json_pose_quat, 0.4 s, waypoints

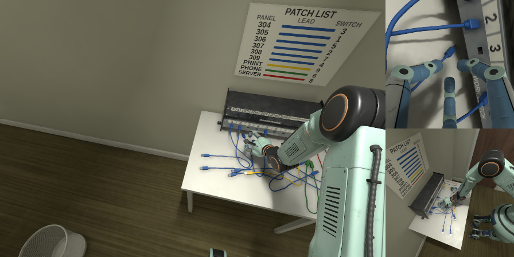R 579 39 52, 73 31 -61, 62 -67 40, 25, tips 0 -21 147, 18 11 146, -18 10 147. Base. Camera 47 226 758, 61 13 -78, 21 -98 0
{"arm": {"position": [0.579, 0.039, 0.052], "rotation": [0.028, 0.802, 0.404, 0.440], "gripper": 0.025, "thumb": [0.000, -0.021, 0.147], "index": [0.018, 0.011, 0.146], "middle": [-0.018, 0.010, 0.147]}, "base": [0.000, 0.000, 0.000]}

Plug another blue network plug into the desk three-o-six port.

{"arm": {"position": [0.607, 0.053, 0.019], "rotation": [0.030, 0.804, 0.400, 0.440], "gripper": 0.026, "thumb": [0.000, -0.021, 0.146], "middle": [-0.018, 0.011, 0.146]}}
